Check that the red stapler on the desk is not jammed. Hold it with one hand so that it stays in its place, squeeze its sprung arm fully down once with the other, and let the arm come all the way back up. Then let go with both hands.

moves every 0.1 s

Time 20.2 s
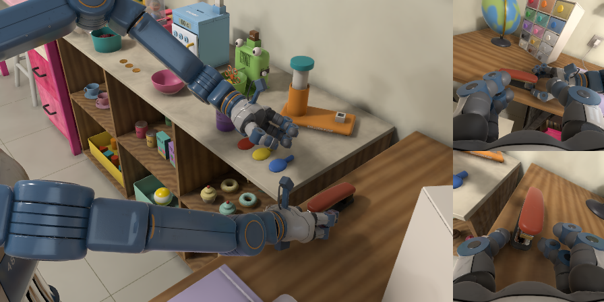C537 R543658409569542559571473436053t500461617i515545618m487528618e446597349 L530632443571522433440468427048t500537616i515466618m485466617e429576491

R483479484i500513500m498520500 L498494501t500499500
R481470483i500507500 L498494501
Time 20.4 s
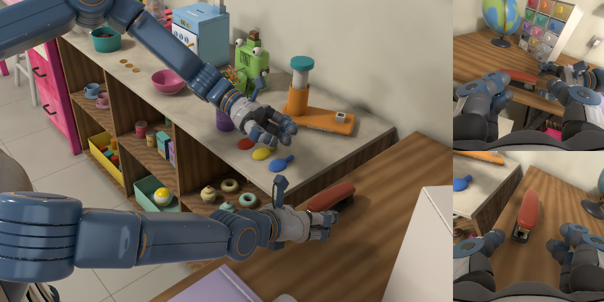C537 R540653405569542559571474435069t500455616i515554618m486540618e445593340 L530631443571522433440468427048t500536616i515466618m485466617e428575492

R481464484t500498500i500501500 L498495501
R485464486i500498500 L498497502
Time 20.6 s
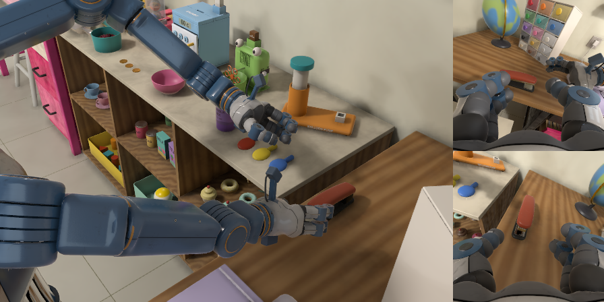C537 R536644402569542559571473435072t500454616i515554618m485543618e444583335 L529630443571521433440468427047t500536616i515466618m485466617e428575492

R489469489i500496500 L498497501
R493477493i500495500
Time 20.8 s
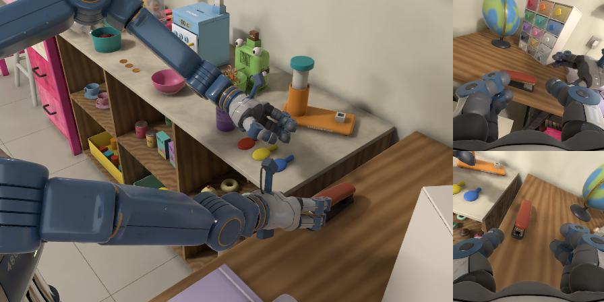C537 R534640400569542559571473435072t500454616i515553618m485544618e442575333 L529629443571522432440468427047t500536616i515466618m485466617e428574492

R496485496i500495500 L499499501
Ri500495500
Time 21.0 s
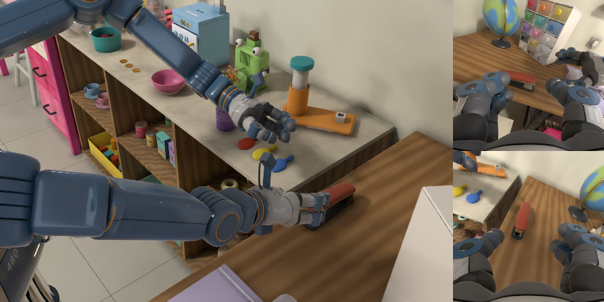C537 R533636399569542559572473436070t500454616i515550618m485544618e441572332 L529629444571522433440468427047t500536616i515466618m485466617e427574492

Ri500495500
Ri500496500 L500499500
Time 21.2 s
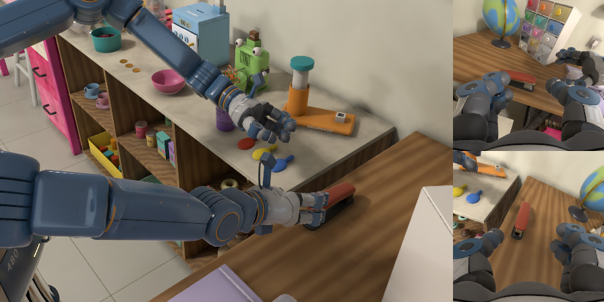C537 R533636399569542559572473436069t500454616i515548618m485544618e441572332 L529629444571522433440468427047t500536616i515466618m485466617e427574492

R499499500
hold
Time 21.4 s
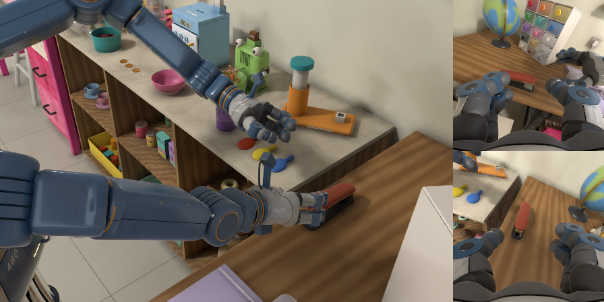C537 R533636399569542559572473436068t500454616i515546618m485544618e440572332 L529629444571522433440468427047t500536616i515466618m485466617e427574492

hold
hold
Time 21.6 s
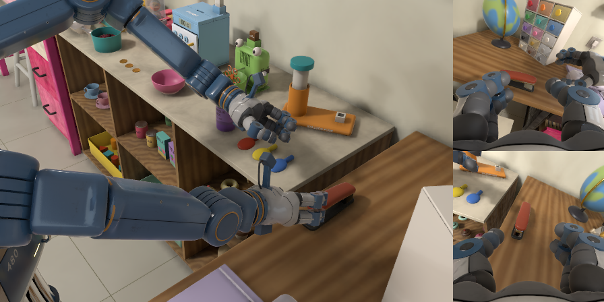C537 R533636399569542559572473436068t500454616i515545618m485544618e440572332 L529629444571522433440468427047t500536616i515466618m485466617e427574492

hold
L499499500
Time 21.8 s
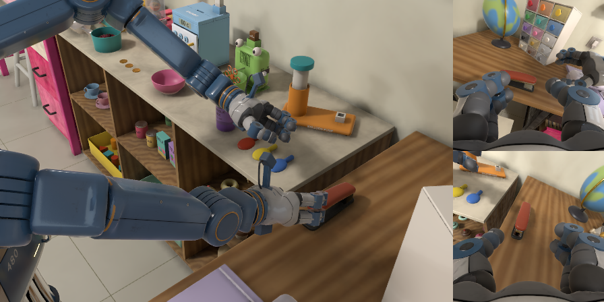C537 R533636399569542559572473436068t500454616i515545618m485544618e440572332 L529629444571522433440468427047t500536616i515466618m485466617e427574492

hold
hold
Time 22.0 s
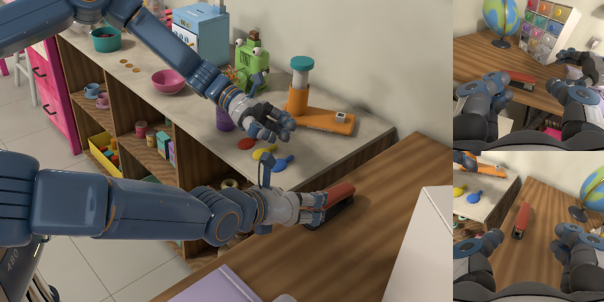C537 R533636399569542559572473436068t500454616i515545618m485544618e440572332 L529629444571522433440468427047t500536616i515466618m485466617e427574492

hold
hold
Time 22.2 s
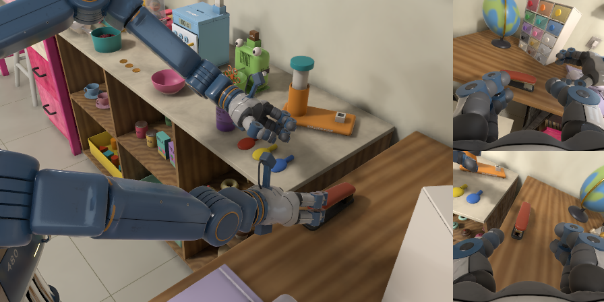C537 R533636399569542559572473436068t500454616i515545618m485544618e440572332 L529629444571522433440468427047t500536616i515466618m485466617e427574492

done
